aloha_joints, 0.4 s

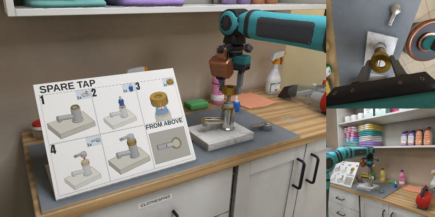R joints -11 3 85 0 92 -108, 672 121 189, 0 0 -100, -87 -49 0, 52. Base. Camera -144 729 486, 86 -37 -35, -40 -92 0
[-0.195, 0.046, 1.490, -0.001, 1.601, -1.887, 0.47, 0.000, 0.000, 0.000]

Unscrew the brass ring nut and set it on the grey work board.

[-0.107, 0.084, 1.474, 0.000, 1.581, -1.917, 0.38, 0.000, 0.000, 0.000]
